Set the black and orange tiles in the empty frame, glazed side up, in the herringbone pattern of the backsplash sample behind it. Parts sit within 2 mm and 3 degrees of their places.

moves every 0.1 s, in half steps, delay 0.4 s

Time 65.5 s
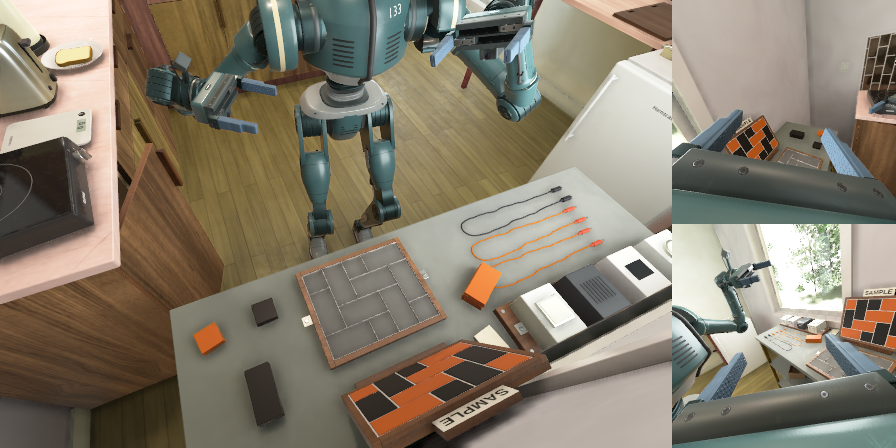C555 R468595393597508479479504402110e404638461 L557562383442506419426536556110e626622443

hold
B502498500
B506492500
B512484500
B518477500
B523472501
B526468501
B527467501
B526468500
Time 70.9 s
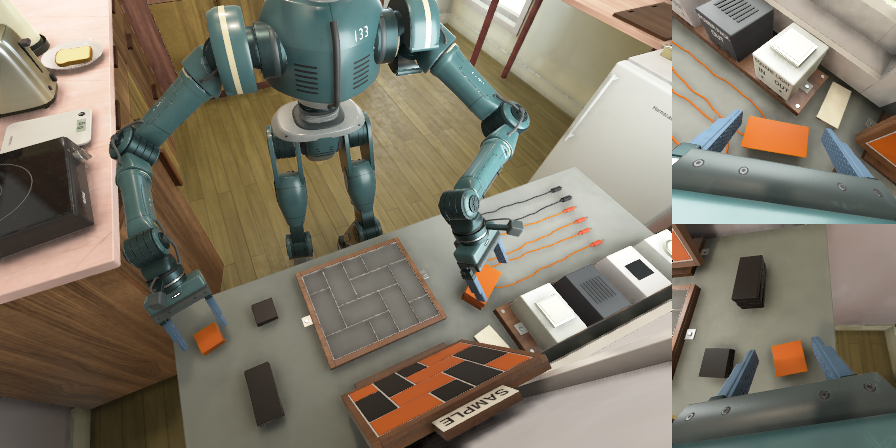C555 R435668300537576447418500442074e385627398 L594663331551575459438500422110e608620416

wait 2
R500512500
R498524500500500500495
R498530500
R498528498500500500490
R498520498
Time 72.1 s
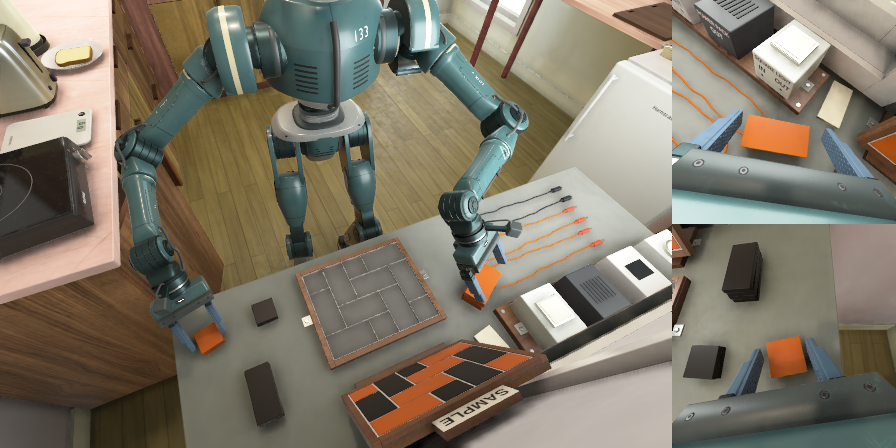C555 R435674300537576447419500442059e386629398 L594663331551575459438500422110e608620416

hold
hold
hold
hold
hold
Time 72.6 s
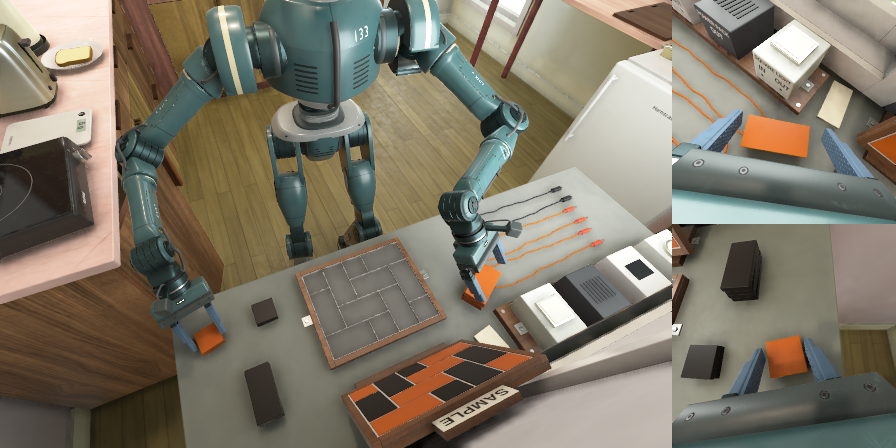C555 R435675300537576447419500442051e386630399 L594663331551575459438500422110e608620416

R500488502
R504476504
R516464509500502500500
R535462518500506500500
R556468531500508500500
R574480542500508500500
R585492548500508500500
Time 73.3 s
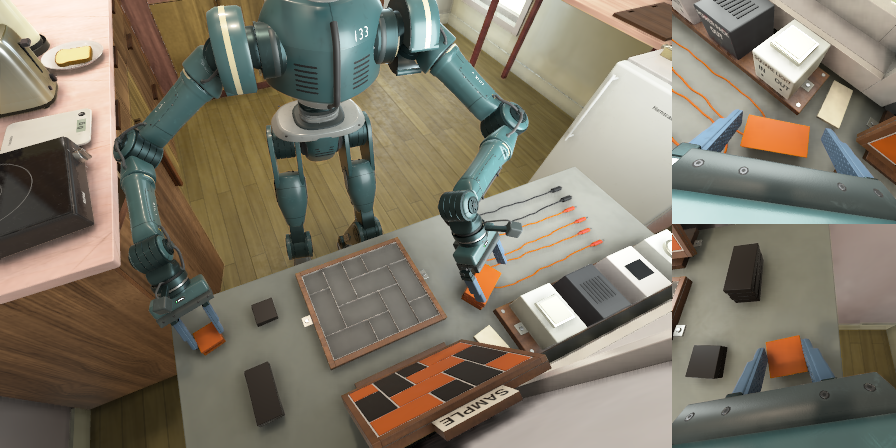C555 R435673301537576448419500442048e385629399 L594663331551575459438500422110e608620416

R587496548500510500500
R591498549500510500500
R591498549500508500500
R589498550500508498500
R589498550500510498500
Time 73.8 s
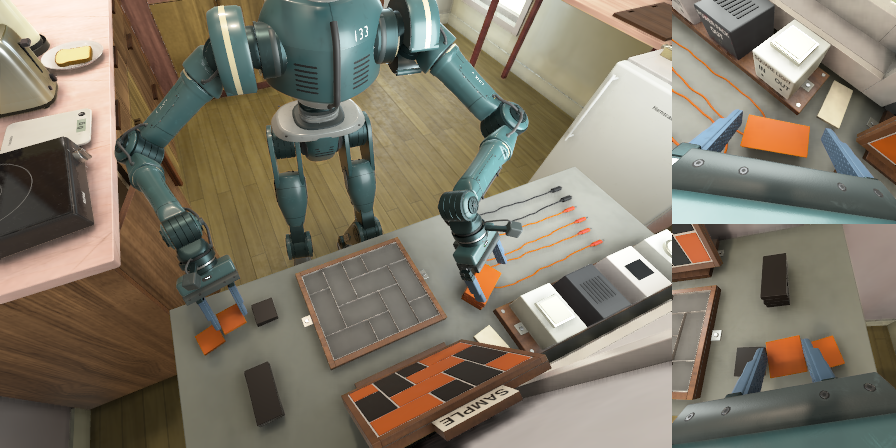C555 R450666309534576445415500447049e386630399 L594663331551575459438500422110e608620416

R587498548500510500500
R586498546500508500500
R574502540500508500500
R560506533500508500500e528496467
R539508522e497464450
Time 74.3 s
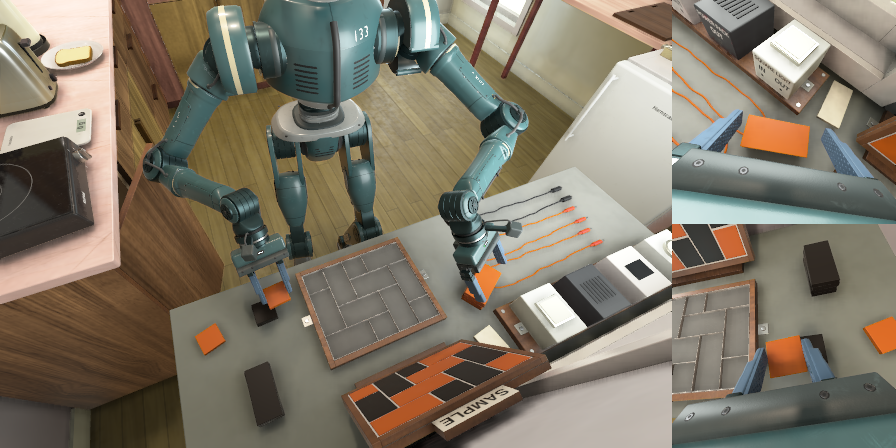C555 R474666323529576442411500455048e399642397 L594663331551575459438500422110e608620416

R519512511502502500500e486458457
R508514506e489474477
R502510502e493486488
R500506500500500500500e496494494
R500504500e498496498
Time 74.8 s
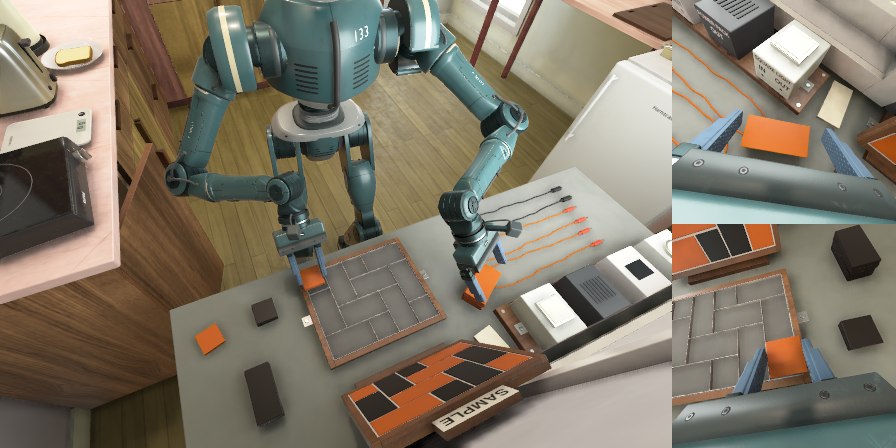C555 R491666333525576440408499462048e410645391 L594663331551575459438500422110e608620416

Re500498500
hold
hold
hold
hold
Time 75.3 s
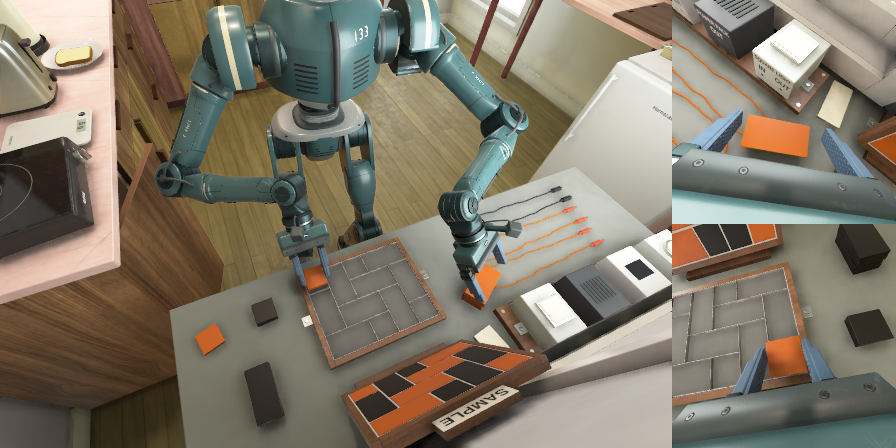C555 R492669333525576440408500462048e408641387 L594663331551575459438500422110e608620416

R500510502e496490490 L500510504
R500518502500502500500e491478480 L500522506500498500500e502498502
R500522500e491470476 L500530506e502496500
R500522500500500502500e493470476 L500526504e502496500
R500518500e495478482 L500522504
R500512500e496486490 L500512502
Re498494496 L500506500
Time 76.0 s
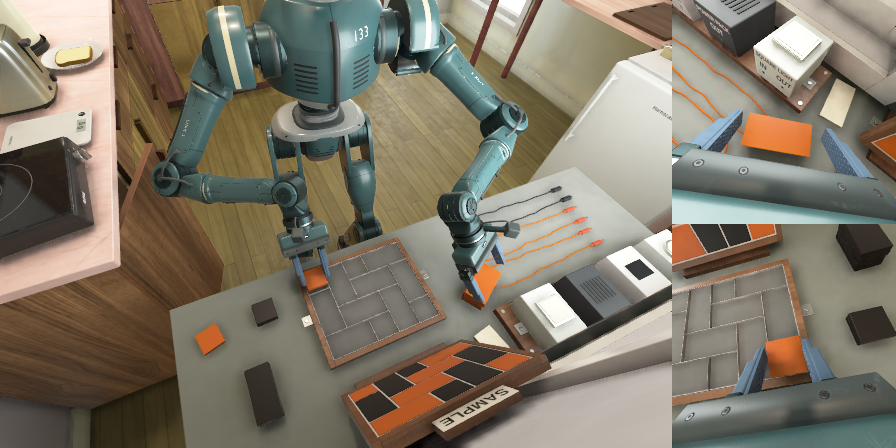C555 R492671334524576440407500462048e407639385 L594666332551575459438500422110e608620416

hold
hold
R500500500500500500510 L500500500500500500484
R500500500500500500509
hold
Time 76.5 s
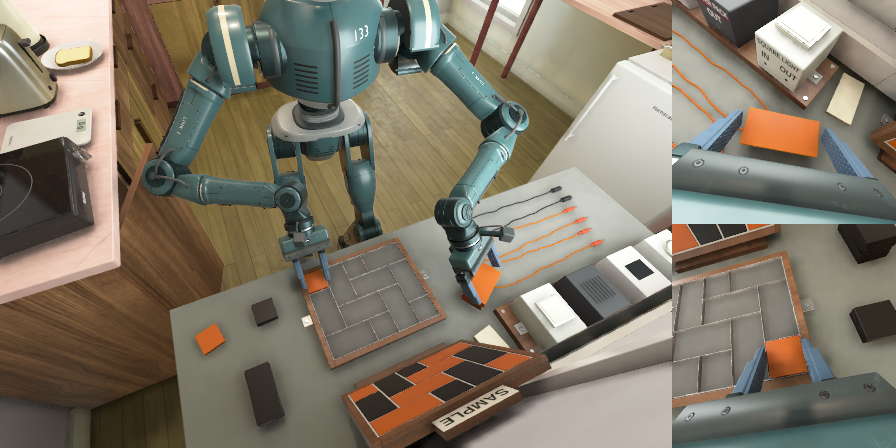C555 R492674334524577440407499462048e406634382 L594670332552575459438500421110e608620416

hold
R500500500
L500500500500500500492
hold
hold
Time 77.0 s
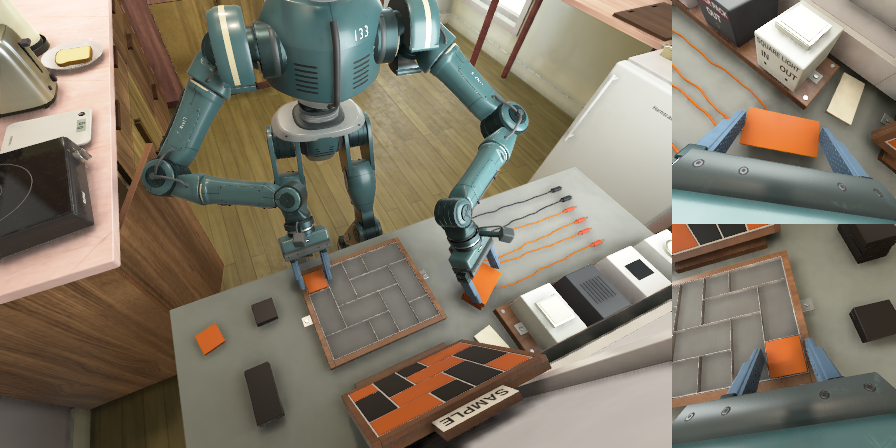C555 R492675334524577440407499462057e406634382 L594670332552575459438500421102e608620416

R500490500 L500490500
R496478498500500500514 L496480500500502500500
R483466489 L480472501500506500500
R467464480500500500511 L460474502500512500500
R444470467 L434482501500516500500
R428484456 L412490504500520500500
R419496450 L400496505500520500500e475496471
R419504450 L396500505500520500500e470488463
R432508457502498500500 L398502503500520500500e466492464
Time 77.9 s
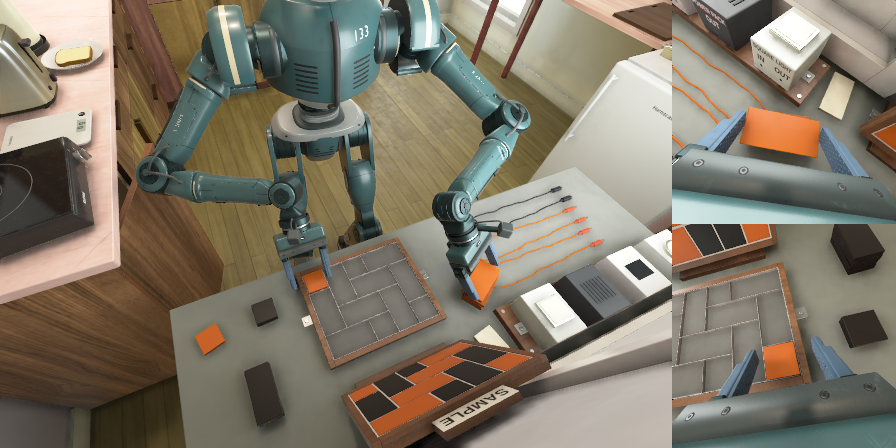C555 R489669331524577440407499462074e403631381 L590666333550575457435500424102e608619416

R448510467 L398502505500520500500e464488462
R465510478 L396502505500522500500e460488462
R481510489 L396500505500522502500e454484460
R492506496 L396500505502520502500e450484460
R498504498 L404502505502520500500e448492467
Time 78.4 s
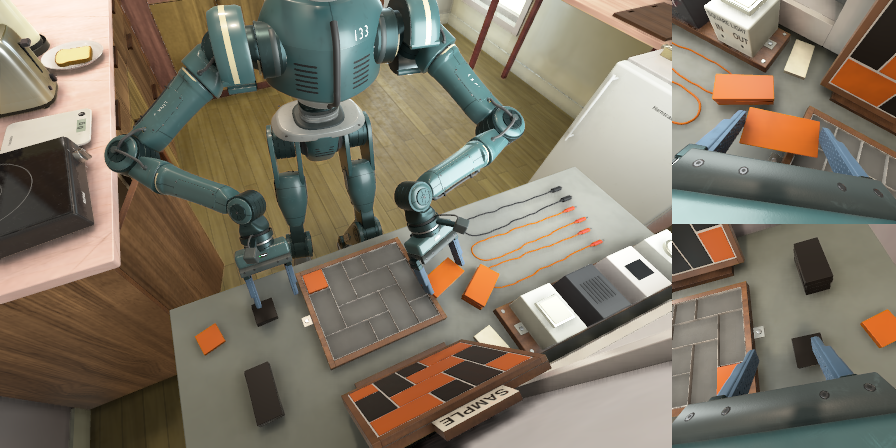C555 R470667319524577441408500462074e390621386 L565665333541575449422500437102e601618408

L416506504500520500500e455502476
R500500500 L434508503500518500500
L454510502500514502500
L472512503500508500500
L488512503500504500500
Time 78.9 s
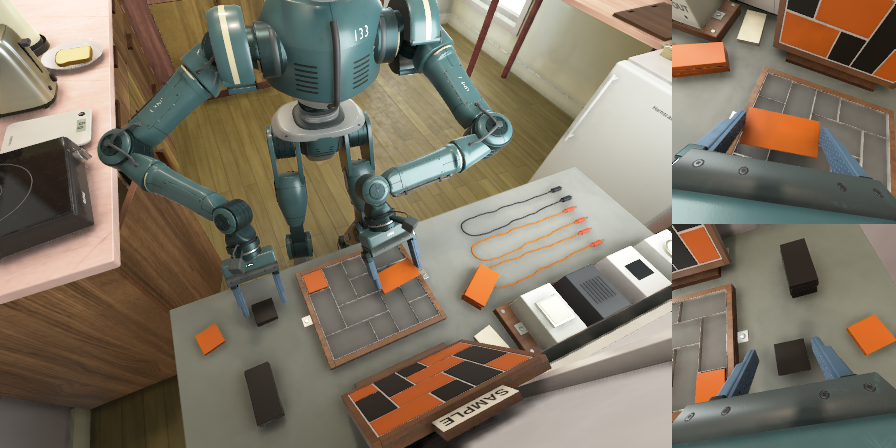C555 R465669316524577441408500462074e388619387 L538665335531576443412500453102e589615397

L496510500
hold
L500502500
L500500500
hold
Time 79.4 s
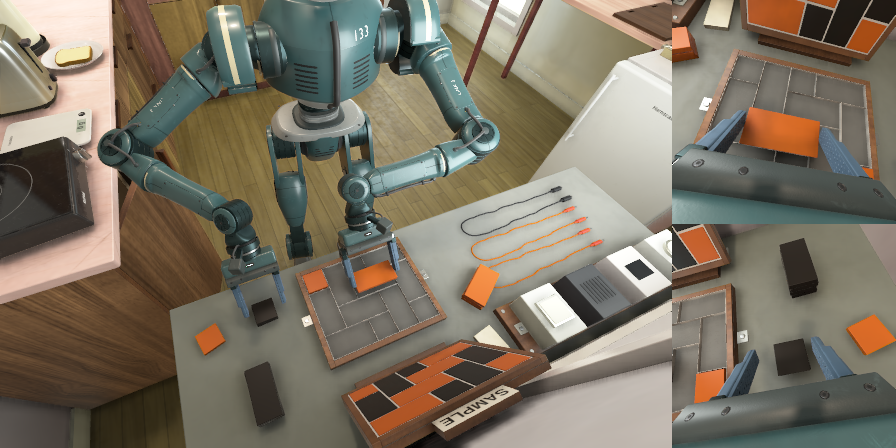C555 R465669316524577441408500462074e388619387 L527668335525576440407500462102e583617395

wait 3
R498510498 L502508500
R494520498500500500495 L504518498500500502500
R494526498 L504524498500500504500
R496522498500500500486 L504520500
R498518498 L502516502
R498512498 L500510500
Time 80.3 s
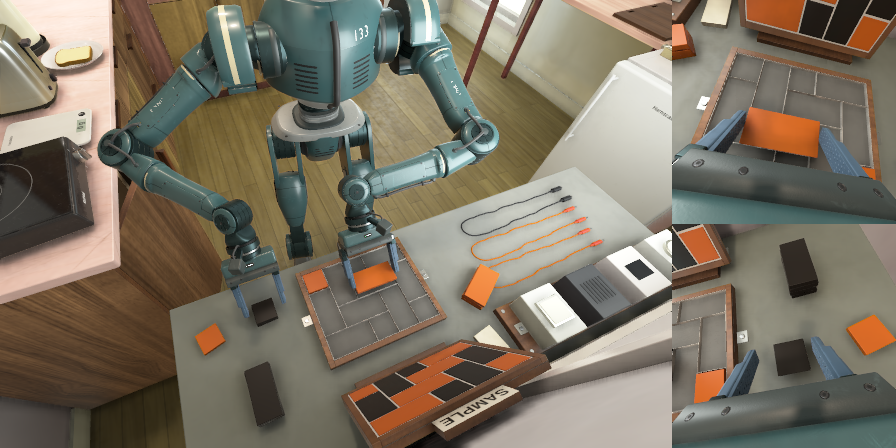C555 R465670316524577441408500462074e388620387 L527669335524576440407500463102e583617395

L500506500
hold
hold
R500500500500500500481 L500500500500500500510
hold
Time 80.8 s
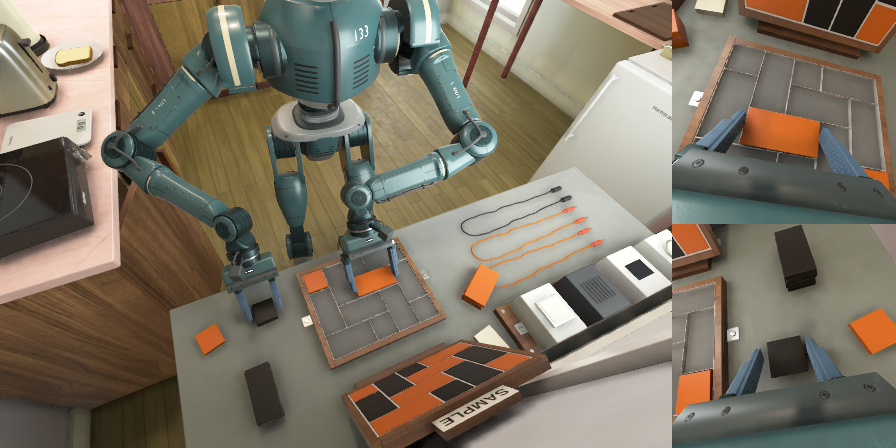C555 R464675315524577441408500462059e388621388 L528674335523576440407498463102e583619397

hold
hold
hold
hold
R500488500 L502490500
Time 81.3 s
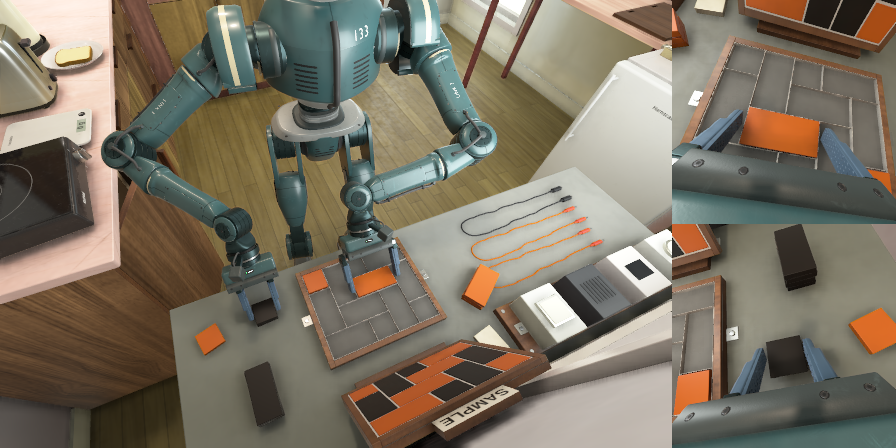C555 R464675315524577441408500462050e388621388 L528674335523576440407499463110e583619397

R504476502 L506478500500498500500
R520464509 L520466499500492500500
R539462520e511498483 L538466498500486500500
R564470533e527512477 L566472495500482500500
R582482542e545528472 L588480496500480500500
R595492547e561542469 L600488495500480498500
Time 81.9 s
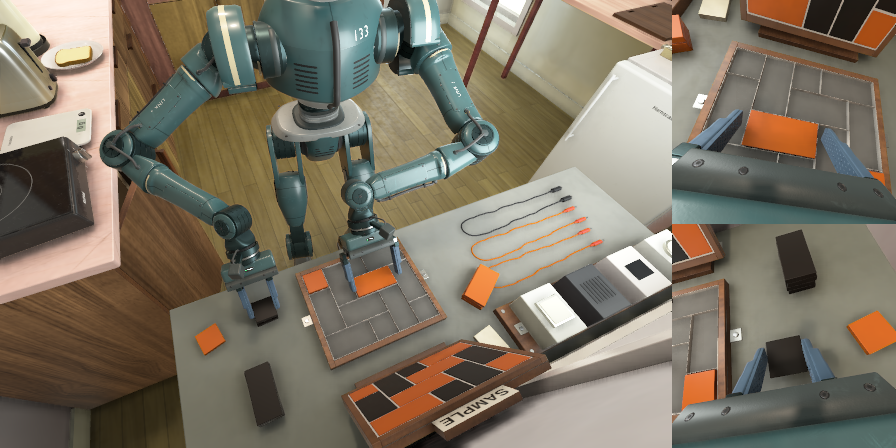C555 R464672316524577441408500462048e388621388 L529671335524576440408499462110e584619397

R599496549e571546470 L602492495500480498500
R599500551e579546472 L604494495498480498500
R599500551e585542474 L604494495498480500500
R597500549498500500500e591538477 L604496495500480500500
R595502547e591530479 L604494495500478498500
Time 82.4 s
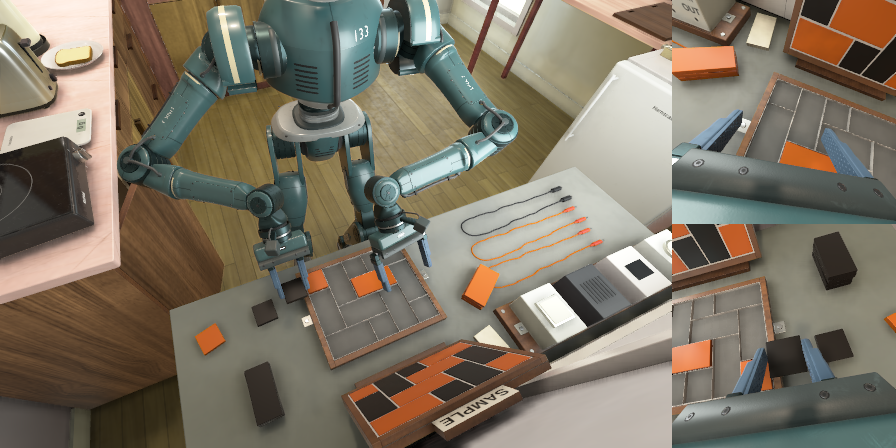C555 R484666326524577441408500462048e397625382 L549665334534576445415499447110e594615400

R580506542e579508476 L602498495500478498500
R564508533e563488471 L598500495500480498500
R543510522e543486478 L582504496500482498500
R525512513502500500500e527488485 L562508497500482498500
R510512507e512494493 L540510498500486498500
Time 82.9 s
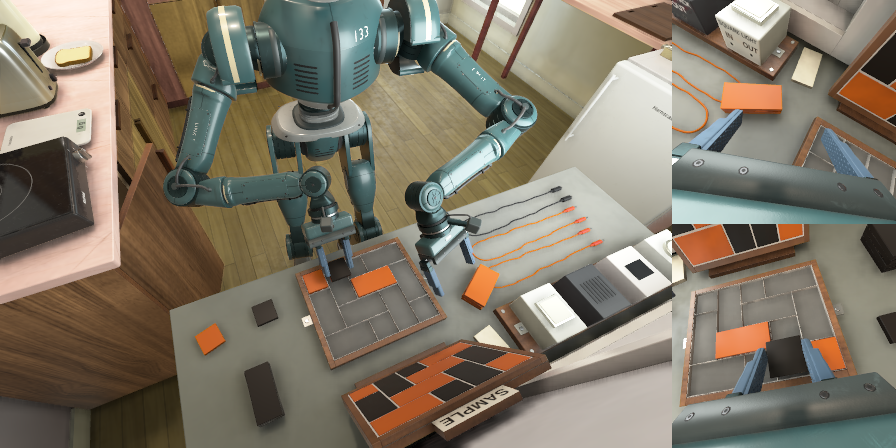C555 R509667339524577440408499462048e419636376 L576664333545575451427499432110e606612409

R504508502500500500500e504496496 L524508499
R500506502e502498498 L510506501500498500500
R500504500
hold
hold
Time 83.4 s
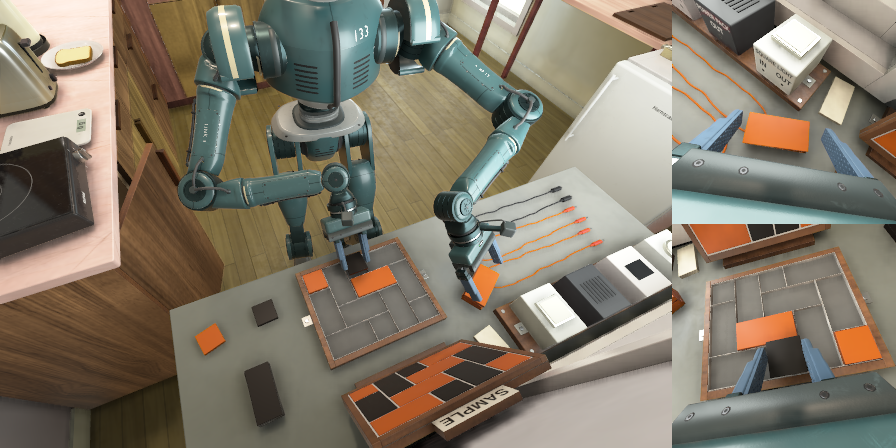C555 R517669344524577441407499462048e429633371 L593666332552575459438500422110e610610413

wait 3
R500506500 L500510498500498500500
R500514500502500500500 L500522498500494500500
R500518500e500496498 L500528500
R500516500e500494496 L500526502500496500500
R500512500e500496498 L500518500
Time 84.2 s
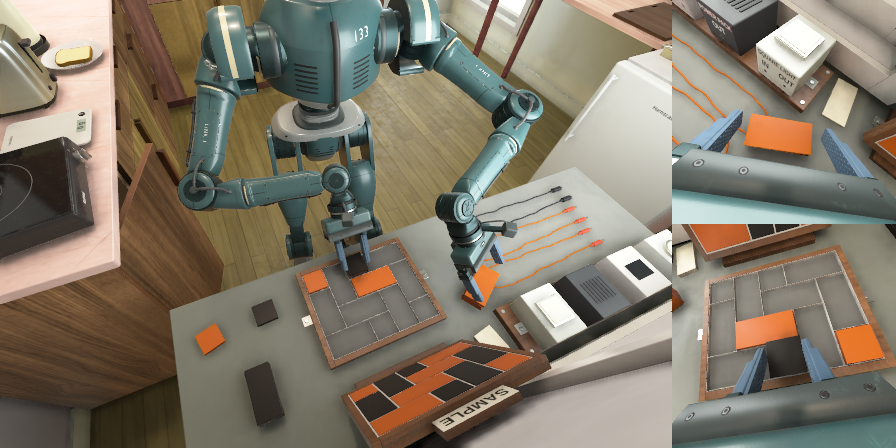C555 R517670344524577440407499462048e429633371 L594666332552575459438500421110e610611414

R500508500e500498498 L500512498
R500504500
hold
hold
R500500500500500500510 L500500500500500500484
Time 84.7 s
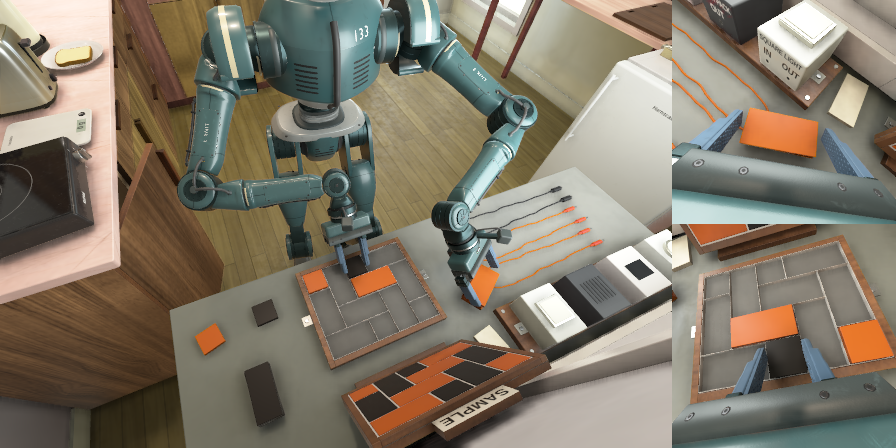C555 R517674344524577441407500462048e429633370 L594672332554575461441500419110e608613412

R500500500500500500509
hold
hold
hold
L500500502500500500492
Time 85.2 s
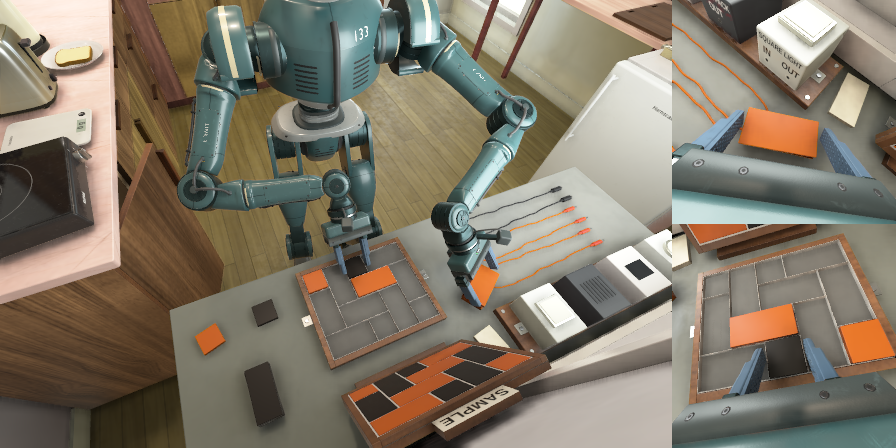C555 R517674344524577441407500462057e429633370 L594673332554575461441500419103e608614412

hold
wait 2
R500488500 L500490498
R496476498500500500514 L494480498500502500500
R482468491 L478472495498506500500
R461468480500500500514 L456472492500512500500
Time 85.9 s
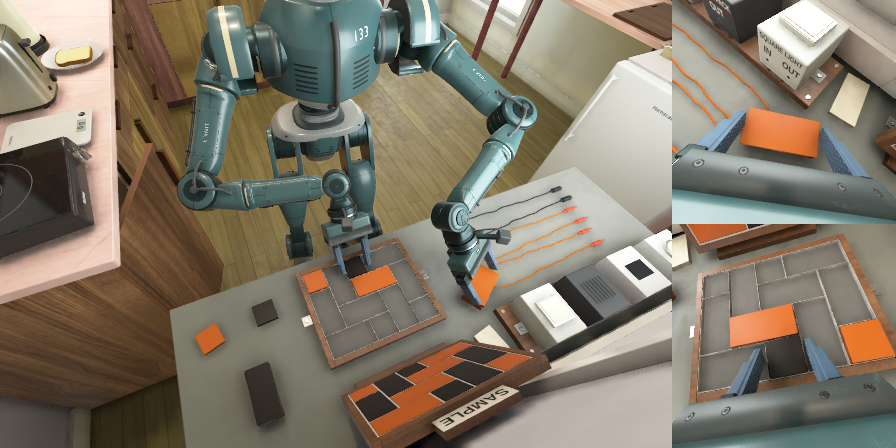C555 R517674344524577441407500462057e429633370 L594673332554575461441500419102e608614412

R436476467 L427480486500518500500
R418486458498500500500 L405490481500520500500e464498466
R407494451 L391496479500522500500e452504458
R403500449498500498500 L387496480500522500500e448504459
R401502449 L387498480500522500500e442506459
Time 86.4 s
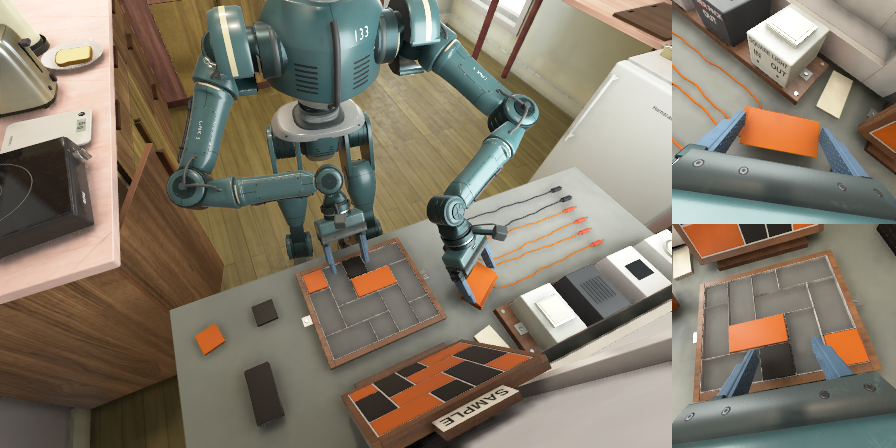C555 R512668341524577441407500462074e425630369 L588667331551575457436500423102e608612411

R401504451 L387498478498522500500e438506461
R403506451498500500500 L387500480498522502500e436508465
R407510453 L387500480500522502500e434504467
R422512460498500498500 L387500480500522500500e430498467
R438514469 L389500480500522500500e428482466
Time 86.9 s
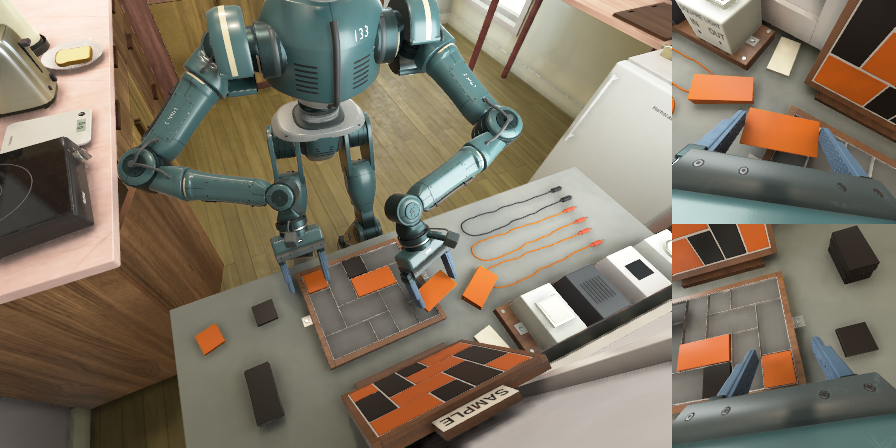C555 R487667328524576440408500462074e402621375 L559666325542575448422500437102e596613401

R461512482 L407504483500520500500e439482473
R477510489 L425504486500520502500
R492506496 L452510492500514502500
R498504498 L472512495500508500500
L486512499500504500500
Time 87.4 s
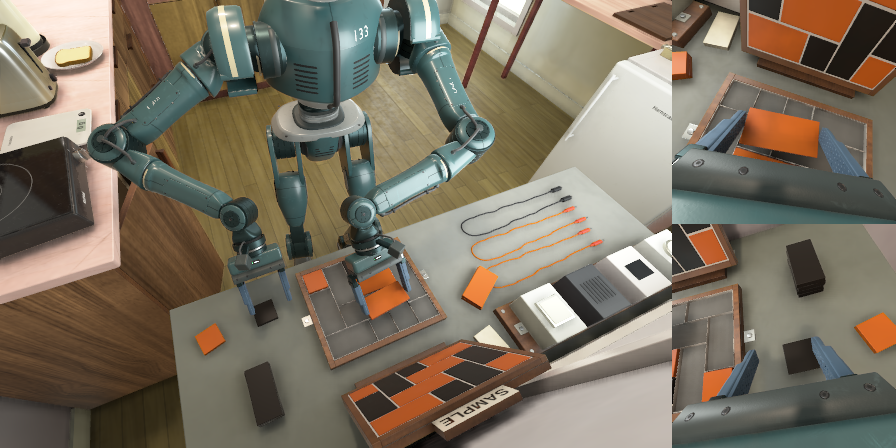C555 R467670317525575439408500462074e388613383 L530666319531575441411500454102e578613392

L496508498
L500504500
L500502500
hold
hold
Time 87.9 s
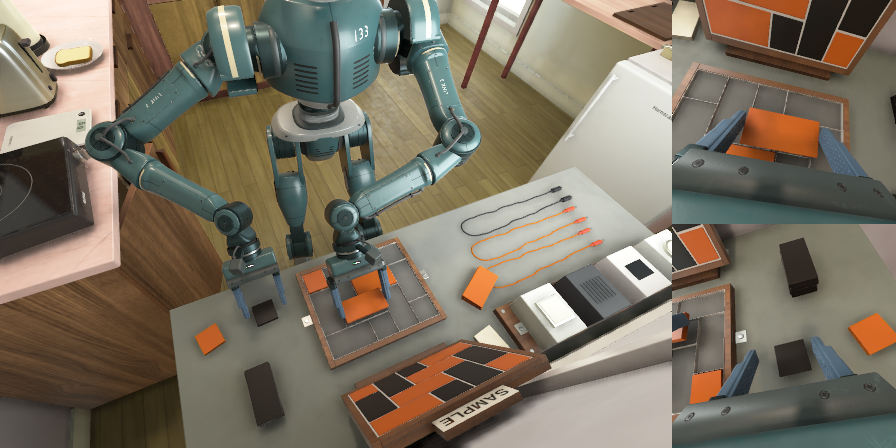C555 R465671316525575439408500462074e387613384 L520669318525575438408499462102e570613389

L500500500
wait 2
R496510498500496500500 L500508500
R492520498500494500495 L500516500498502500500
R492526498500494500500 L500520500
R494524496500496500488 L502518500
R496520498 L502514502
R498514500 L500508502
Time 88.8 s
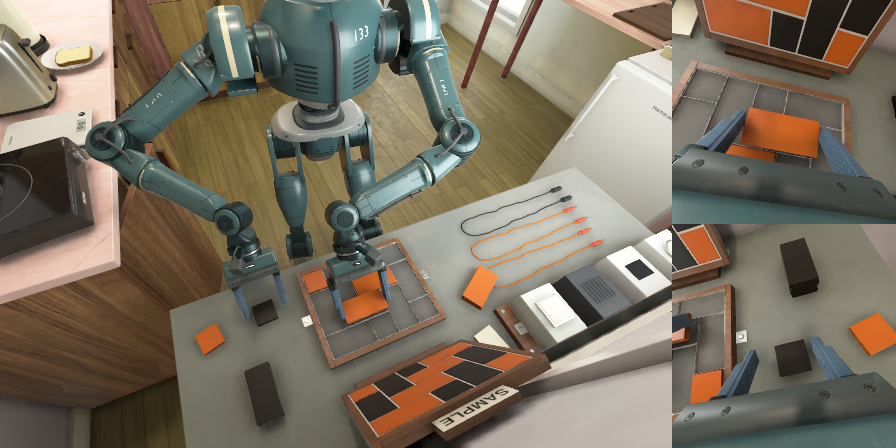C555 R465671316526575439408500461074e387613384 L520670318525575439408499462102e570613389

R500506500 L500504500
hold
hold
R500500500500500500481 L500502500500500500510
hold
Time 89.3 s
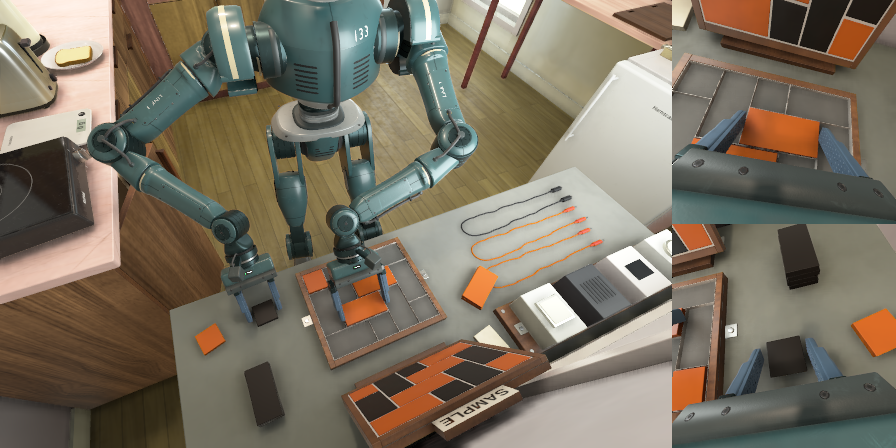C555 R463677315528575440409500458059e387614385 L520674318524574438407499462102e569615390

hold
hold
hold
hold
R502488500 L500488500
